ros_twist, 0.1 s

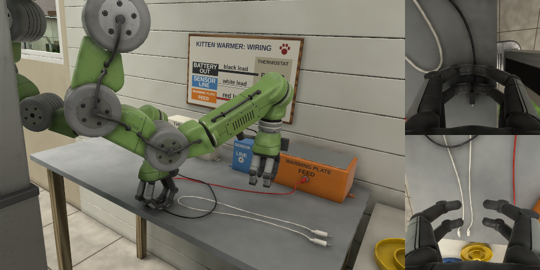R 409 -393 101, 0 0 -100, 98 19 0, 35, tips 18 -25 131, 18 25 131, -18 25 130, -18 -25 130. L 256 -148 -1, -1 -15 -99, -99 13 -1, 0, tips 18 5 132, 18 -5 132, -18 -9 129, -18 9 129. Base. Camera -308 -681 466, 78 55 -30, 58 -81 5

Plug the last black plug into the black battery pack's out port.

right_twist: {linear: {x: 0.000, y: 0.000, z: 0.000}, angular: {x: 0.00, y: 0.00, z: 0.00}}
right_gripper: {position: 0.034}
right_thumb: {thumb_x: 0.000, thumb_y: 0.000, thumb_z: 0.000}
right_index: {index_x: 0.000, index_y: 0.000, index_z: 0.000}
right_middle: {middle_x: 0.000, middle_y: 0.000, middle_z: 0.000}
right_ring: {ring_x: 0.000, ring_y: 0.000, ring_z: 0.000}
left_twist: {linear: {x: 0.002, y: 0.001, z: 0.034}, angular: {x: 0.00, y: 0.00, z: 0.00}}
left_gripper: {position: 0.000}
left_thumb: {thumb_x: 0.000, thumb_y: -0.011, thumb_z: -0.018}
left_index: {index_x: 0.000, index_y: 0.016, index_z: -0.020}
left_middle: {middle_x: 0.000, middle_y: 0.025, middle_z: -0.025}
left_ring: {ring_x: 0.000, ring_y: -0.019, ring_z: -0.025}
cmd_vel: {linear: {x: 0.000, y: 0.000}, angular: {z: 0.00}}
